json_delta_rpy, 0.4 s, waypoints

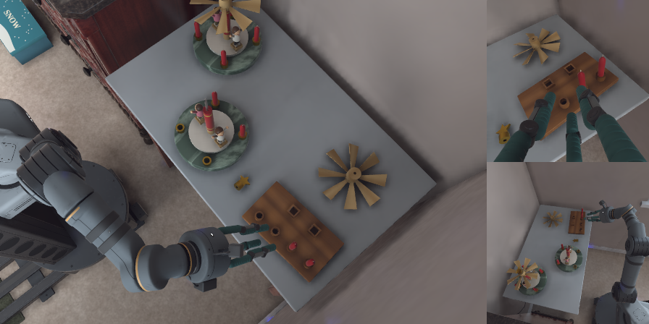R 433 -591 112, 72 -27 -64, -1 -93 38, 38. Camera 323 -652 1051, 20 23 -95, 77 -63 0

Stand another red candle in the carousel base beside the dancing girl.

{"arm": {"position": {"x": 18.8, "y": -37.8, "z": -20.1}, "rotation": {"roll": -0.4, "pitch": -0.3, "yaw": -3.1}}}
